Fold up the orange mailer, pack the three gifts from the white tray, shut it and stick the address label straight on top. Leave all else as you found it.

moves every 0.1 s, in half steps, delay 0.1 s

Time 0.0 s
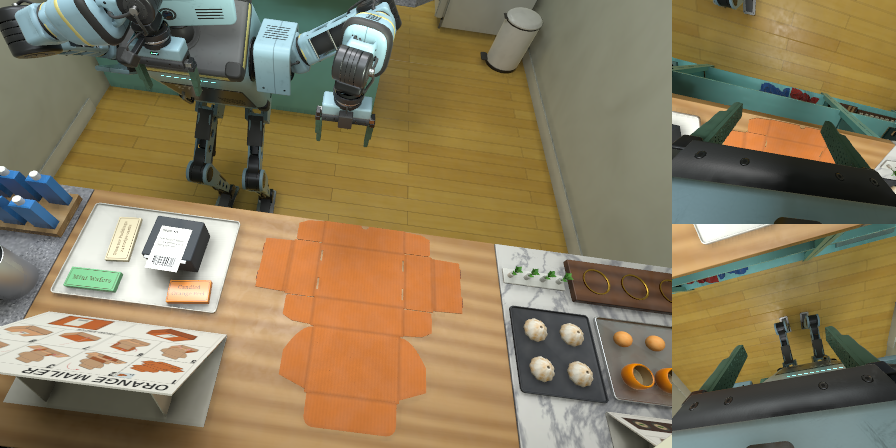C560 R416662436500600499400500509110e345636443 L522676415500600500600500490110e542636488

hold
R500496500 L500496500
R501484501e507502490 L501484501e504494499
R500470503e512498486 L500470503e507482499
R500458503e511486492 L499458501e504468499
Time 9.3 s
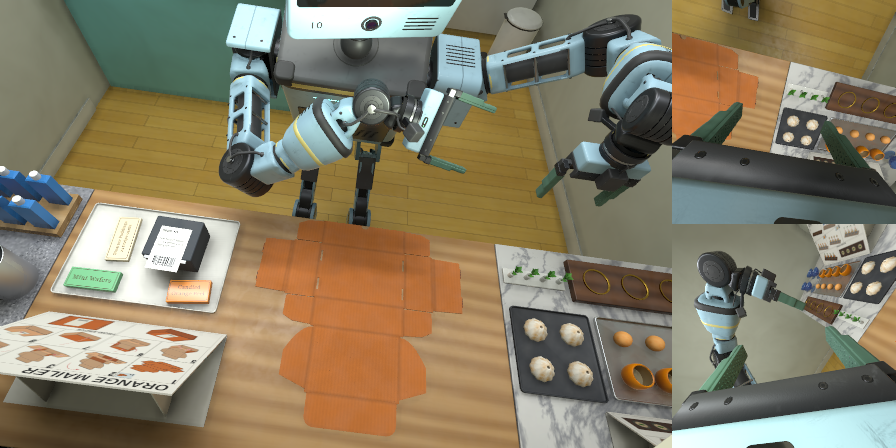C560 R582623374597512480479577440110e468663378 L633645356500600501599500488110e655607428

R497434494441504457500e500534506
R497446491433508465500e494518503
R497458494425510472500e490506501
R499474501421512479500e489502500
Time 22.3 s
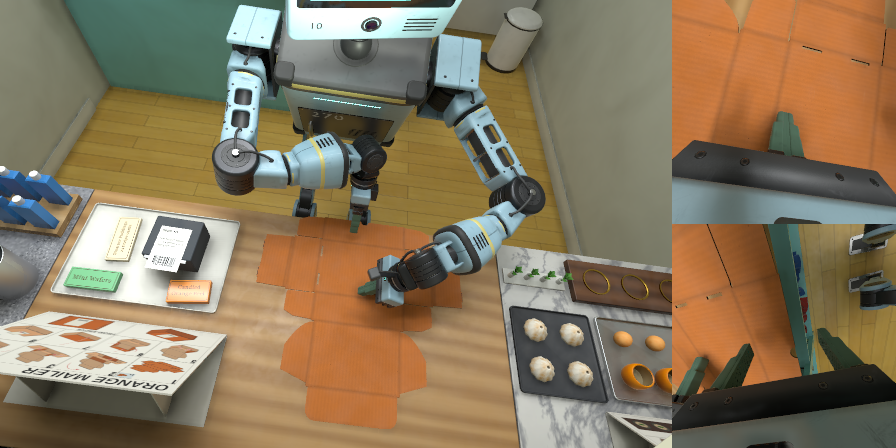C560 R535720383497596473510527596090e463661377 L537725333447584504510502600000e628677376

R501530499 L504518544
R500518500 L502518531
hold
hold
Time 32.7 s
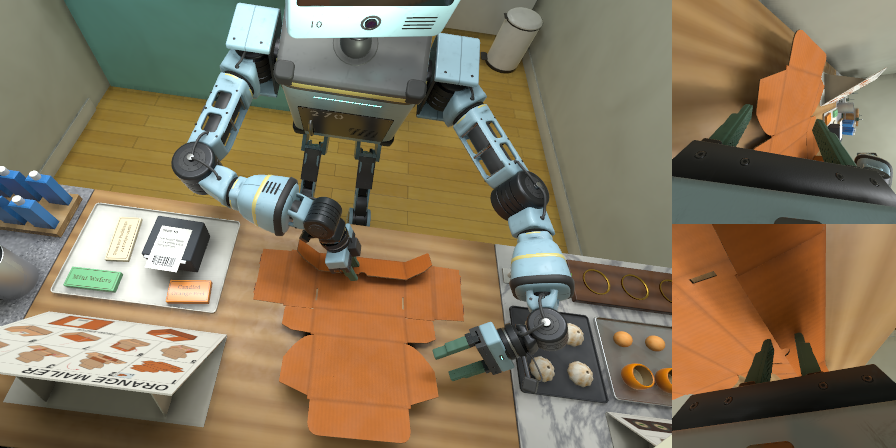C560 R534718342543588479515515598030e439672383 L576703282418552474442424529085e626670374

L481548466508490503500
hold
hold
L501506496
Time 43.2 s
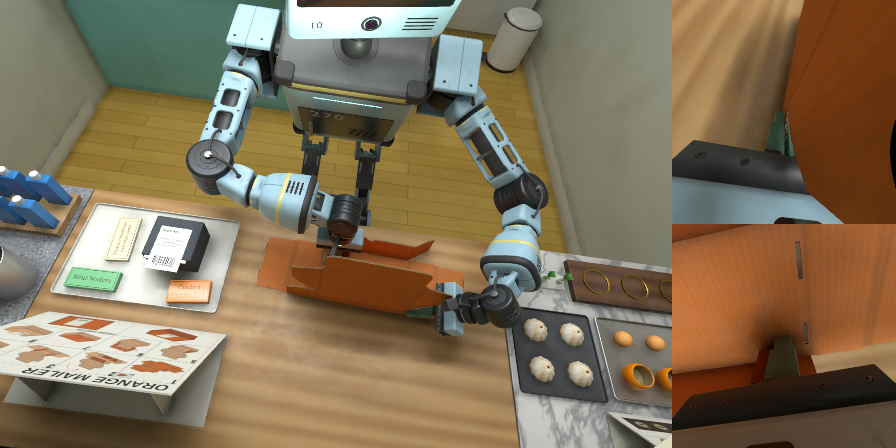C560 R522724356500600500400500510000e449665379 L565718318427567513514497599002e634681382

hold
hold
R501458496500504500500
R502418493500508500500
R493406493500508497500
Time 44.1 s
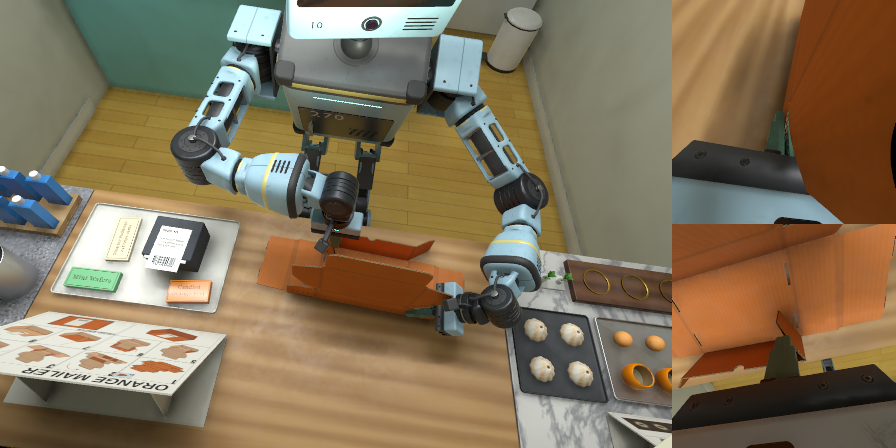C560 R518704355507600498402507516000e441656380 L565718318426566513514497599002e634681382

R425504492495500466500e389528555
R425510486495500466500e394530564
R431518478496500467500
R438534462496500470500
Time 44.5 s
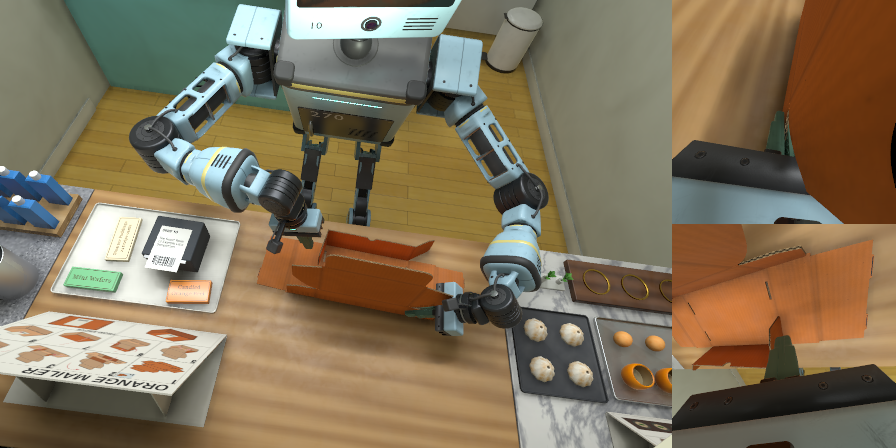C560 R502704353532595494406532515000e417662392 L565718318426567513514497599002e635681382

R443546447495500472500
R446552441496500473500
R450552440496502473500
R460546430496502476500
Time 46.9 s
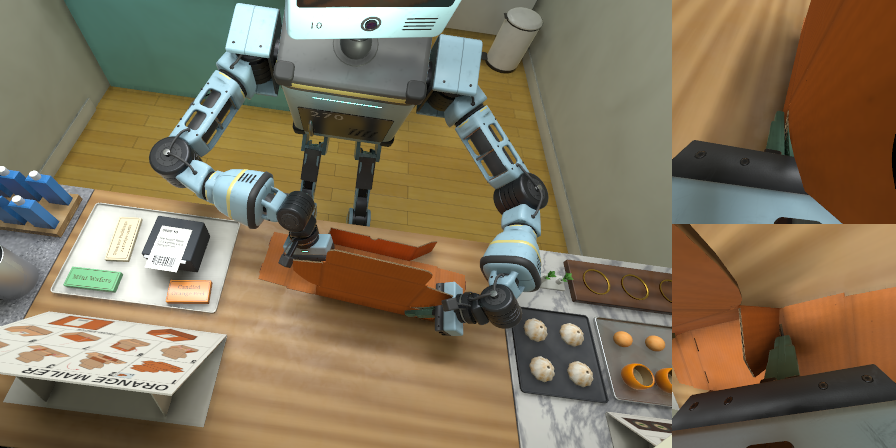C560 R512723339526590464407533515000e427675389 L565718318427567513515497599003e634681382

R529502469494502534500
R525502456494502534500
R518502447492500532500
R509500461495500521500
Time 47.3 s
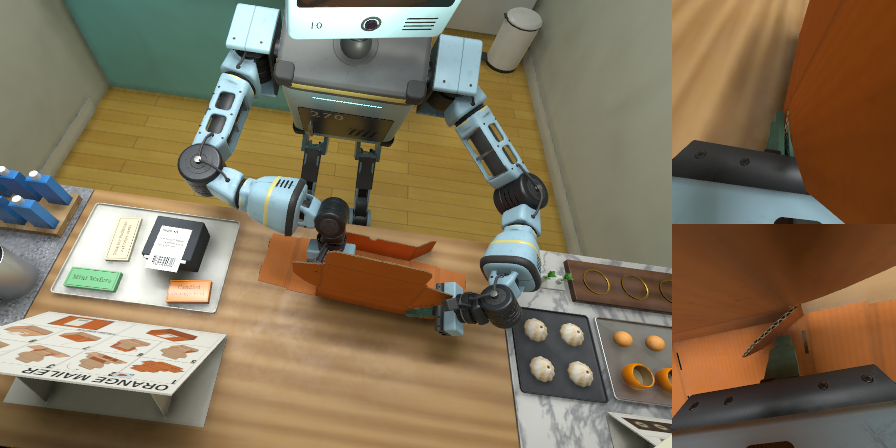C560 R519723333502592460402509516000e445670381 L565718318427567513515497599003e634681382

R504496487
R498464516506500497500
R497426537514500492500
R494408548517500489500
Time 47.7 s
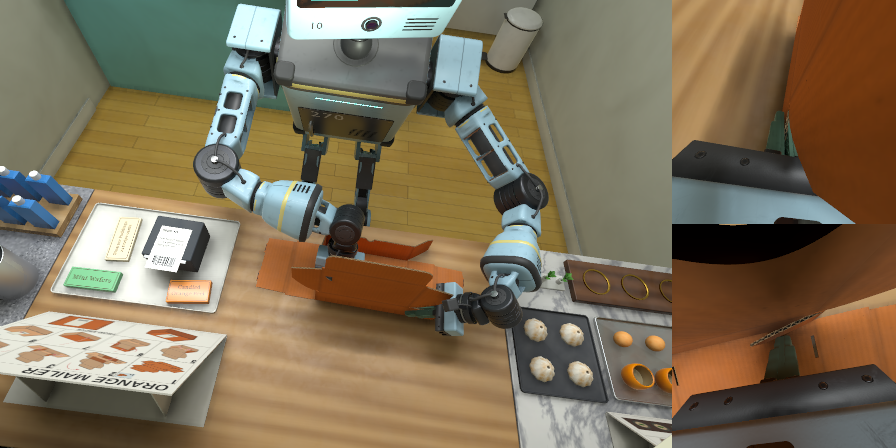C560 R520720330494591460401500516000e451667379 L565718318426566513514497599002e635681382

R482414551517500486500
R455440549514498478500
R426470544512496469500
R409490541512498466500 L499508499
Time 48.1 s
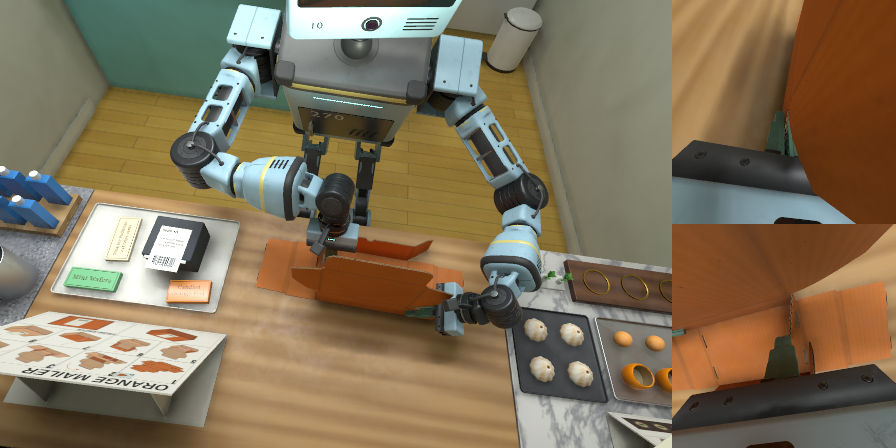C560 R515702341505595471402510516000e439660381 L565718318426566513514497599002e634681382

R403498535512498466500 L500504500
R402508523507498470500 L501500499501498504500
R399520509500500477500 L503498497503498511500
R400528500497500480500 L506496497503498514500
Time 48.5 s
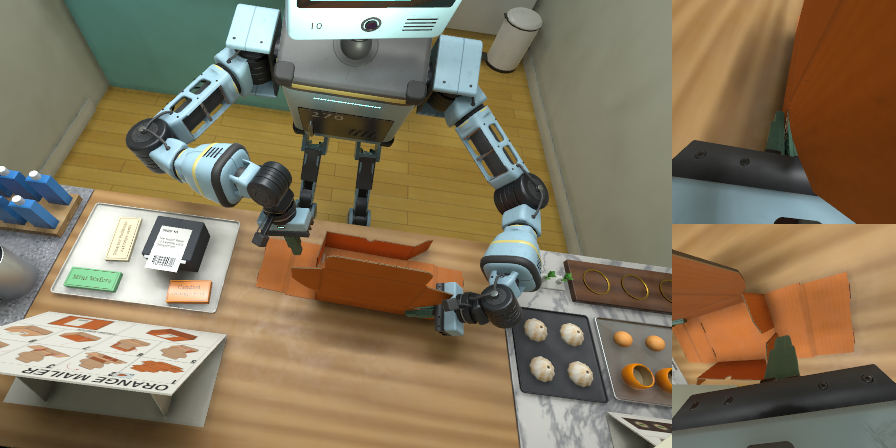C560 R494702348529593477407532515000e412667396 L565718318426566513514497599002e635681382

R400528497499500482500 L506494497500498514500
R400530494497500483500 L503498497501500510500
R405528494497500483500 L501500499
R438518496499500490500
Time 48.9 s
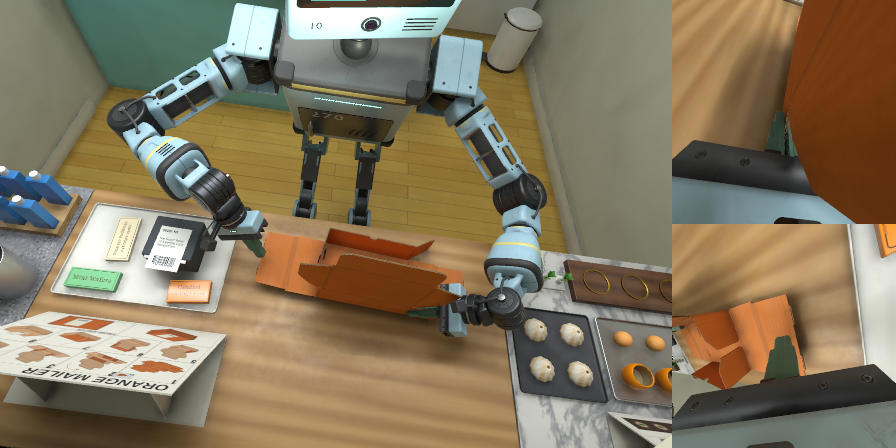C560 R472708347542588475412546514000e395671415 L566717318421560514514497599002e635682383

R479506498499500496500 L501502499500498503500
hold
hold
hold
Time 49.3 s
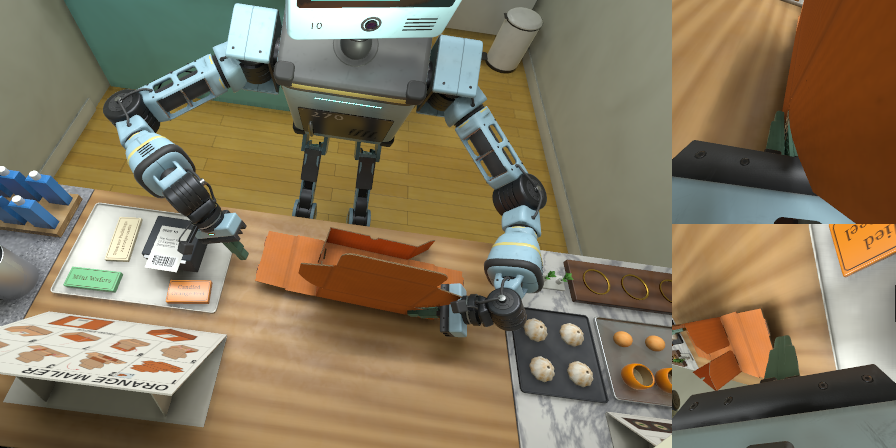C560 R464710347546585475415550513000e392672421 L566717318421559514514497599002e635682383

hold
R513526493501498501500
R527550488501496501500
R543550486
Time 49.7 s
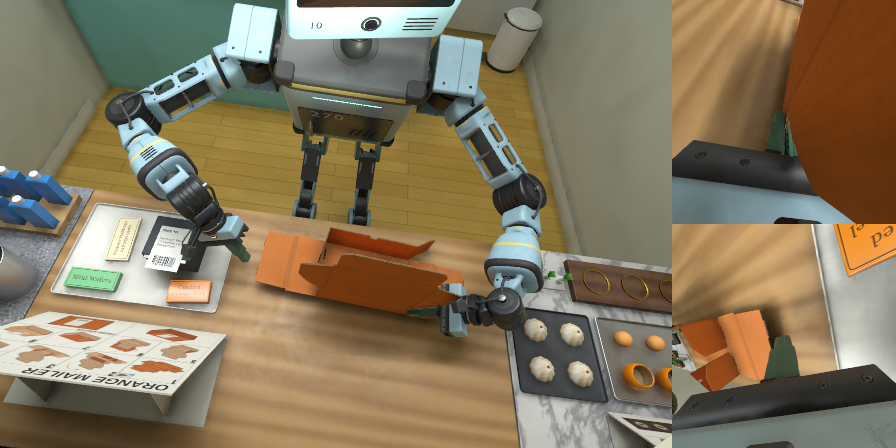C560 R466714346546585476414550513000e393673420 L566717318421559513514497599002e635682383

R550532488
R548506492e522504471 L499506499499500496500
R541482494500500500540 L496512499497500491500
R547466494500498500540 L487510501497498491500
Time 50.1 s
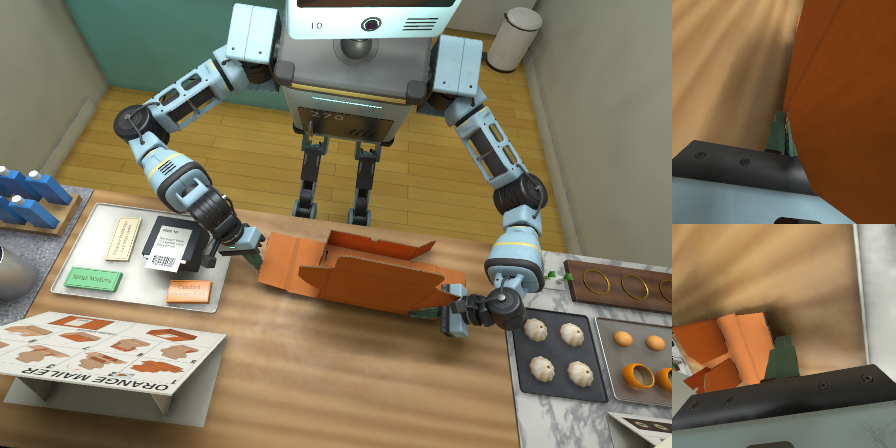C560 R475718343546586476414549513000e398677414 L567718317424564513514497599002e635682383

R550462494500498500540 L486510503499500496500
R548454492500500500531 L490510501500500497500
R550452491
R557456489
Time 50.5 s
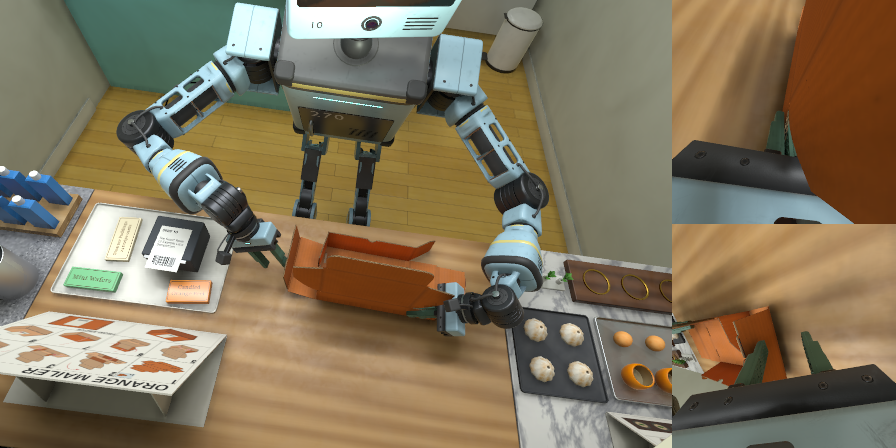C560 R485709342546586476414549512050e402674407 L565718318427567512514497599003e635680382

R567462488
R569474488500500497500
R565488490499500496500
R562504490496502490500
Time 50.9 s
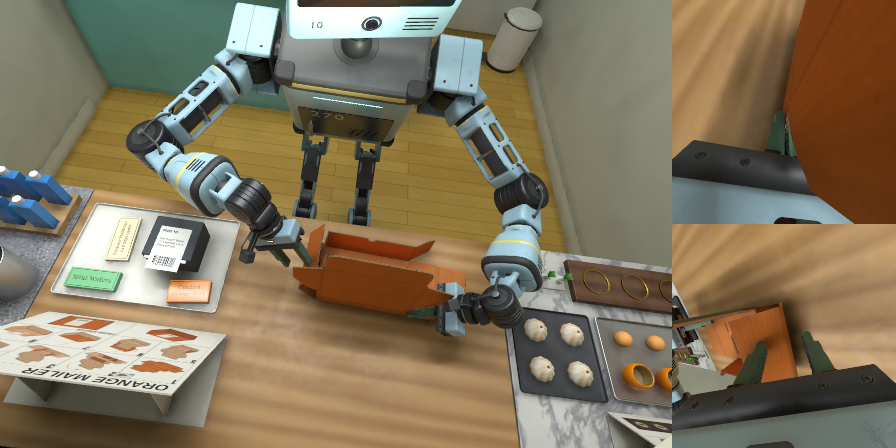C560 R499702340547585476415551513050e411672398 L565718318427567512514497599002e635681382

R560514490495502486500
R548526492494502491500
R534536495493504498500
R517542497492506500500
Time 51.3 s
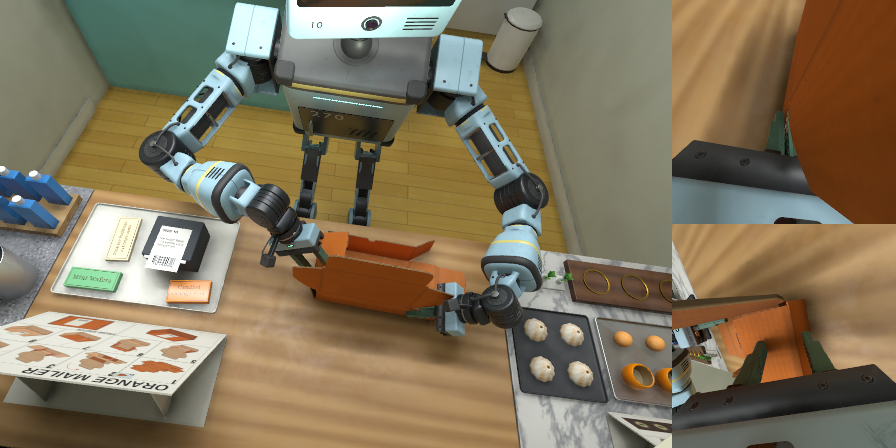C560 R511705338552580472419557512050e418676394 L565718318427567512514497599002e635681382

R503542500490506504494e497512506
R496540501493506518500e509498492
R493542501494506534490
R494542500494506542493
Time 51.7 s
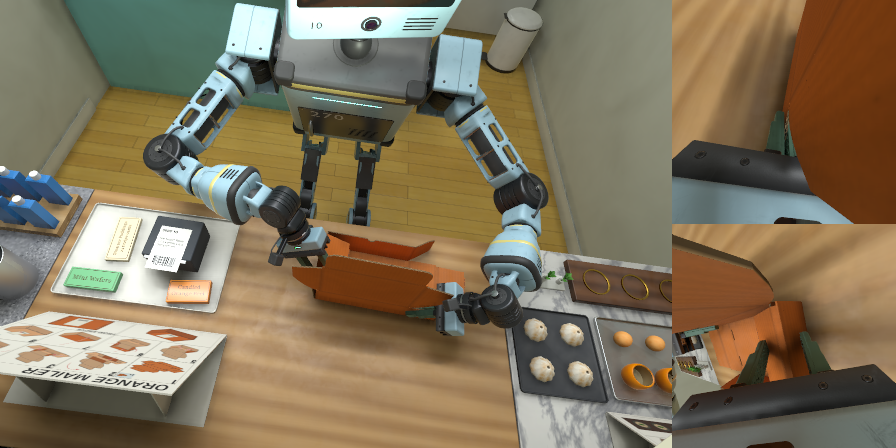C560 R513713338544582463415551512038e419678394 L565718318427567512514497599002e635681382

R494534500492506544497
R492524500492504544500
R492518500494504545496
R493510498492502544500
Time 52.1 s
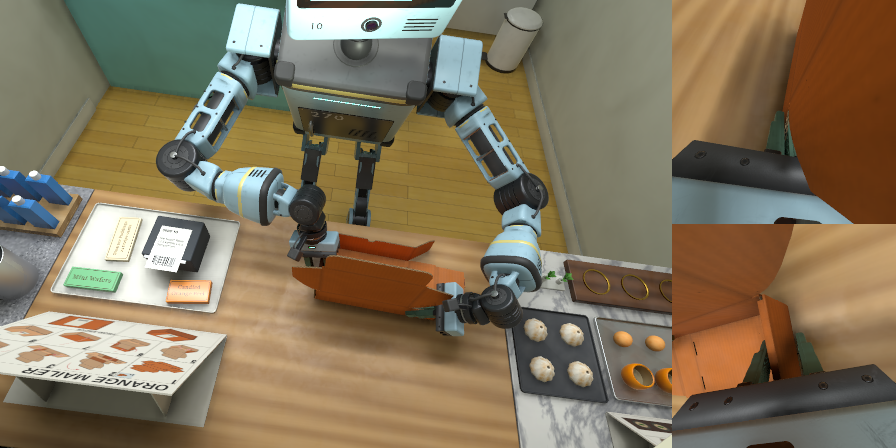C560 R512719338515589457403523513031e429675387 L565718318427567513514497599003e635681382

R492510500492502544500
R489508500492500547500
R484506501494500542469
R483506500497500520500
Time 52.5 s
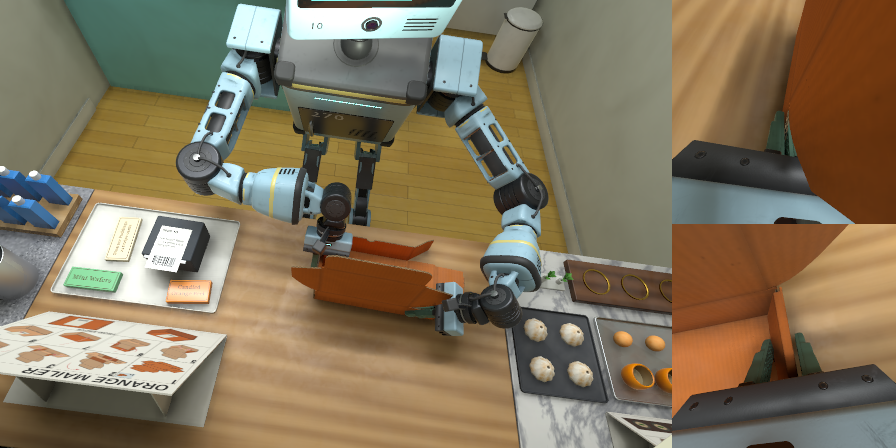C560 R512718339487585450401493513028e442669381 L564718318427567513514497599003e634681382

R484508498499502499500 L503510497
R494510500500502489500
R492510500502502493500
R489512500501502507500
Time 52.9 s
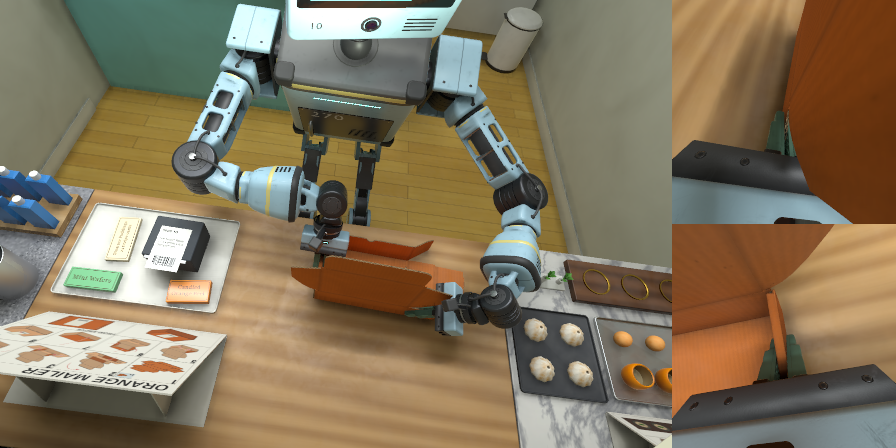C560 R511718339492585447401499514009e440670382 L564718318427567513514497599003e634681382

R487514501504500518506
R487520501504500521500
R490518498504502521500
R490506498
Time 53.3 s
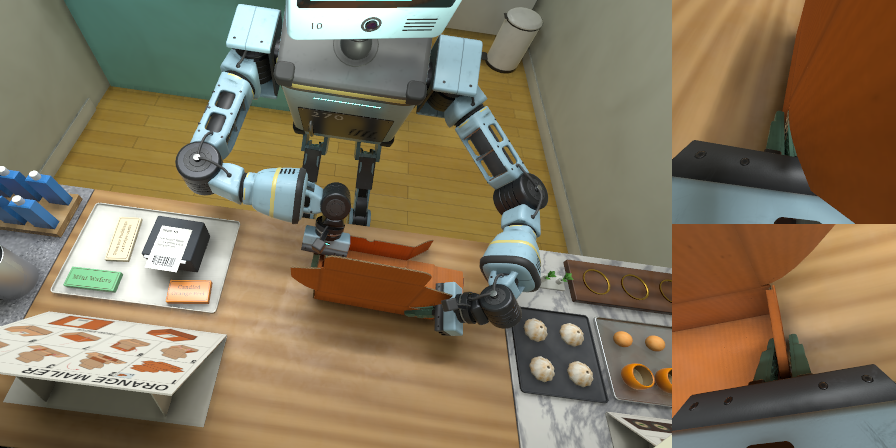C560 R510720339484584448401490514016e442669381 L564718318427567513514497599003e634681382

R492498500
R492498500501500504500
hold
hold
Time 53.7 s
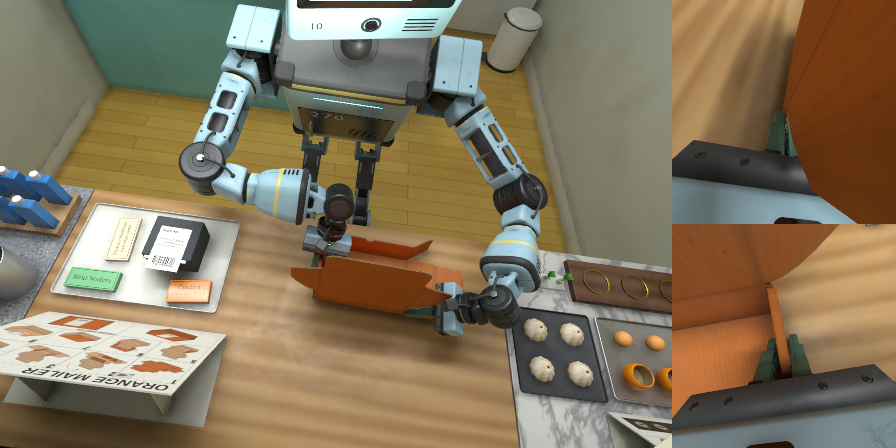C560 R509720339482584449402487513016e444668381 L564718318426566513515497599002e634681382

R494502500
R494504500501502499500 L503510497499498496528
R499512501499502487500
R504518504498502475492 L500504497
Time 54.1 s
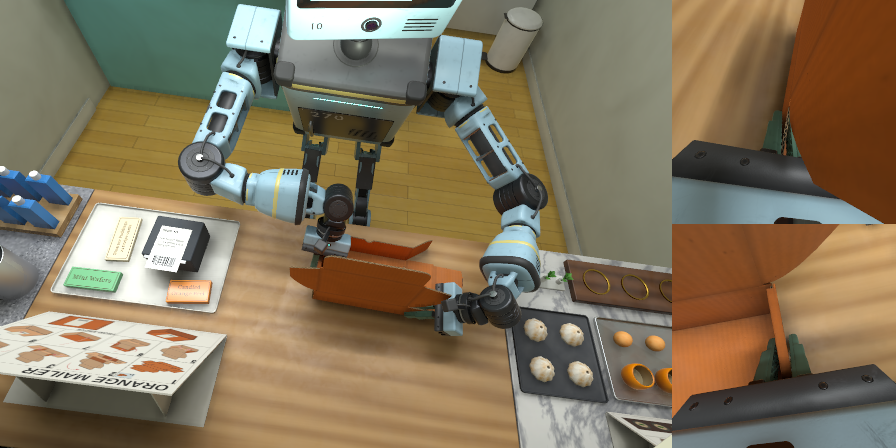C560 R509720339483584449402489514015e443669381 L565719318427567513514497599015e634681382

R504514504499500482485 L497496497
L503490497
L525476498
L550458499
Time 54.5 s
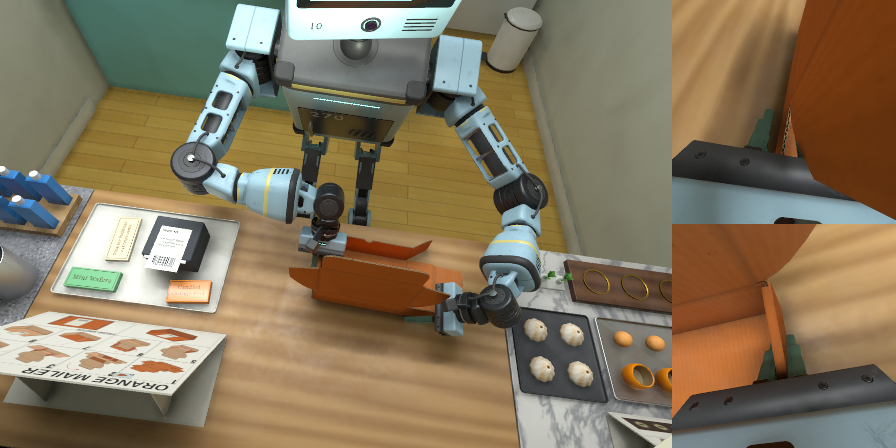C560 R510721339492585448401500515009e438671383 L565718317427567512514497599030e634681382

L559450501
L562452501
L564454499501500501500
R499510501 L557460504500504500470
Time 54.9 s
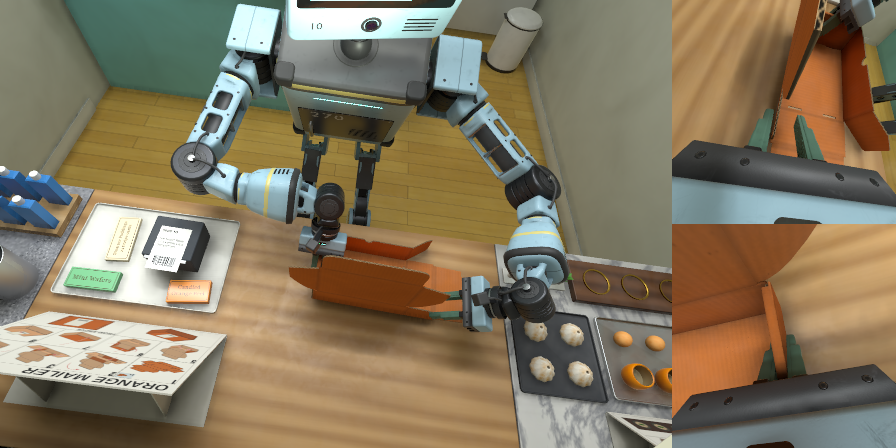C560 R510721339492585448401499515009e438671383 L579707318427567512513497599030e640676384

R480510503 L521476524489520491500e515476507
R458510502500498500500 L482492548478538483500
R443510499500498500500 L465500559473548478500
R442510498501496501500 L465502559473548478500
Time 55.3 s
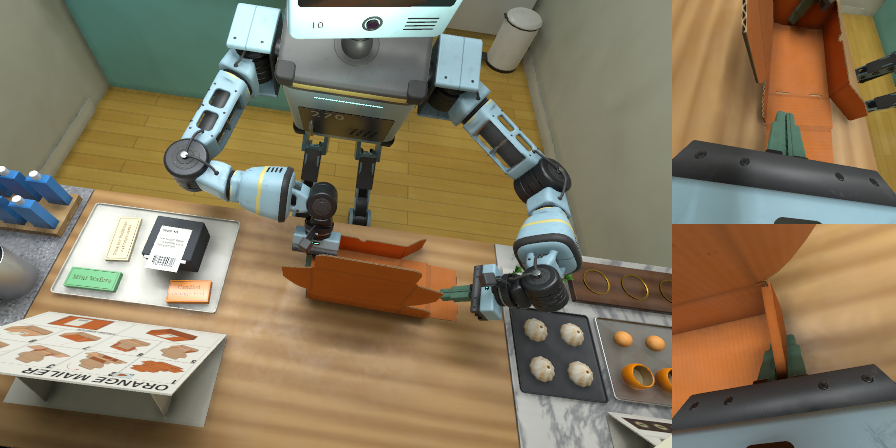C560 R504721339493585447401500514009e434671384 L581702325436575517533506594000e644671386

R443510496 L468502559473548481500
R445510498501498501500 L467502560473548481500
R443510499 L465500559475546480500
R442510498501498501500 L465500559473548478500
